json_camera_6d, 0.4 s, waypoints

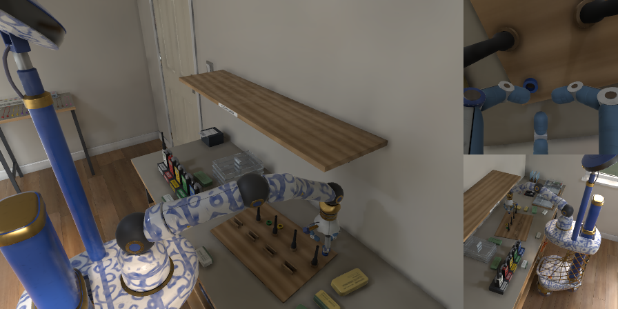R 352 340 1098, 6 84 54, 12 -55 83, 30, tips 0 -23 133, 20 11 132, -20 11 132. Base. Camera 915, -2 -86 -51
{"arm": {"position": [0.352, 0.340, 1.098], "rotation": [-0.991, -0.013, 0.136, 0.121, -0.548, 0.828], "gripper": 0.030, "thumb": [0.000, -0.023, 0.133], "index": [0.020, 0.011, 0.132], "middle": [-0.020, 0.011, 0.132]}, "base": [0.000, 0.000, 0.000]}

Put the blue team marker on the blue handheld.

{"arm": {"position": [0.359, 0.362, 1.098], "rotation": [-0.961, -0.122, 0.247, 0.274, -0.503, 0.820], "gripper": 0.030, "thumb": [0.000, -0.023, 0.133], "index": [0.020, 0.012, 0.132], "middle": [-0.020, 0.011, 0.132]}, "base": [0.000, 0.000, 0.000]}
